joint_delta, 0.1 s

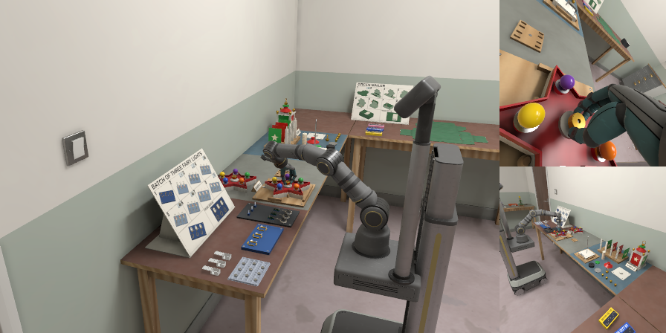R joints 2 40 -29 65 -18 86 103, 479 -251 839, 0 0 -100, -59 -81 0, 18, tips 12 24 104, 21 55 105, 5 55 105. Torso joints 351. Base. Camera 17 1524 1640, 32 -87 -37, -94 -34 -1

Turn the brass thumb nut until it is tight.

R559616489306582679621486t501505499i499497499m500498499 B500500500
